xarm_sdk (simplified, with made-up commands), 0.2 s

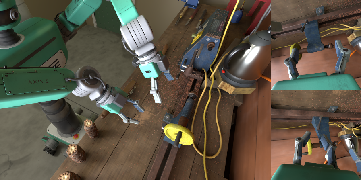R 595 -35 1056, 71 17 -68, 3 96 27, 34. L 657 67 1116, 53 -5 -85, 9 100 0, 100. Camera 686 -279 1527, -24 57 -78, 92 39 1
right.set_servo_cartesian([595.1, -35.0, 1055.8, 158.6, 42.8, 163.4])
right.set_gripper_position(249)
left.set_servo_cartesian([656.7, 67.2, 1115.5, 180.0, 32.3, 174.7])
left.set_gripper_position(734)

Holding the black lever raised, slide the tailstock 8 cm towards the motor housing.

right.set_servo_cartesian([599.3, -33.2, 1053.2, 157.1, 44.2, 162.4])
left.set_servo_cartesian([660.6, 65.3, 1111.9, 179.7, 33.7, 174.0])
